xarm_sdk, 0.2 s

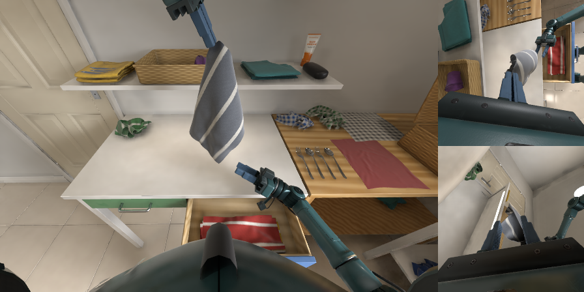R 466 -75 963, 37 88 29, -87 23 43, 39. L 533 21 1340, 27 -39 -88, -89 25 -39, 2. Base. Head 0 43. Camera 112 0 1403, 73 0 -68, 0 -100 0
right.set_servo_cartesian([466.1, -74.6, 962.6, 56.3, 58.9, 127.3])
right.set_gripper_position(305)
left.set_servo_cartesian([533.2, 20.8, 1340.1, -156.3, -15.9, -112.6])
left.set_gripper_position(15)
base.move(0.0, 0.0, 0.0)
head.move(0.0, 43.0)

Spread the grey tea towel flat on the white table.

right.set_servo_cartesian([471.7, -60.7, 965.3, 45.7, 62.9, 119.0])
left.set_servo_cartesian([533.1, 20.7, 1340.2, -156.3, -16.0, -112.5])
left.set_gripper_position(0)
base.move(0.2, 0.0, 0.0)
head.move(0.1, 42.8)
